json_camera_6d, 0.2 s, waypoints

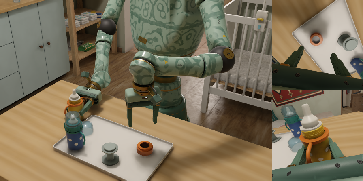R -244 80 1293, -42 62 -67, -91 -22 36, 53. L 22 103 1088, -1 86 50, -97 11 -21, 75. Base. Camera 763, 1 -87 -50
{"right": {"position": [-0.244, 0.080, 1.293], "rotation": [-0.075, -0.757, -0.649, -0.907, -0.219, 0.361], "gripper": 0.053}, "left": {"position": [0.022, 0.103, 1.088], "rotation": [0.232, 0.492, -0.839, -0.973, 0.108, -0.205], "gripper": 0.075}, "base": [0.000, 0.000, 0.000]}

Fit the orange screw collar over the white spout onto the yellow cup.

{"right": {"position": [-0.245, 0.080, 1.293], "rotation": [-0.075, -0.758, -0.648, -0.906, -0.220, 0.362], "gripper": 0.043}, "left": {"position": [0.031, 0.140, 1.101], "rotation": [0.246, 0.486, -0.839, -0.969, 0.118, -0.215], "gripper": 0.075}, "base": [0.000, 0.000, 0.000]}
